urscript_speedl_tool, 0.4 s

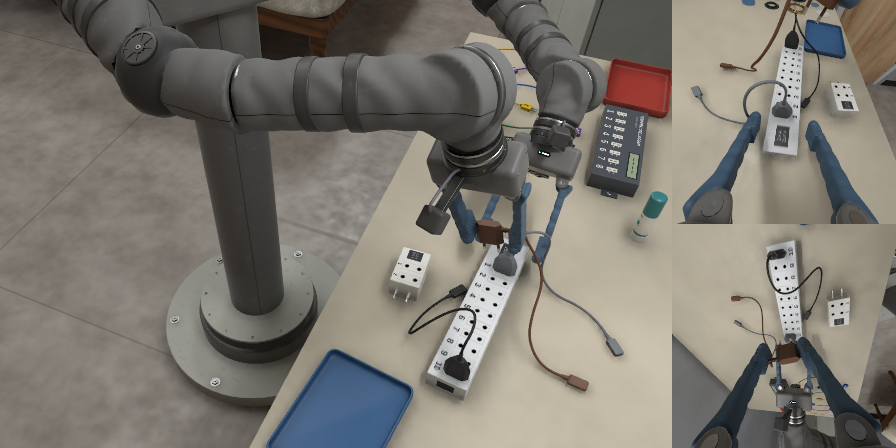R 198 579 528, 31 94 13, -86 22 47, 44. L 266 707 624, -35 67 -66, -88 1 48, 72. Camera 762, 0 73 68, 100 0 0

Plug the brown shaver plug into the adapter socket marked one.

speedl(in_tool([0.184, 0.028, -0.099, -0.10, 0.00, 0.00]), a=5) # right
rq_move(184) # right
speedl(in_tool([0.029, 0.144, -0.026, 0.13, 0.20, -0.10]), a=5) # left
rq_move(107) # left
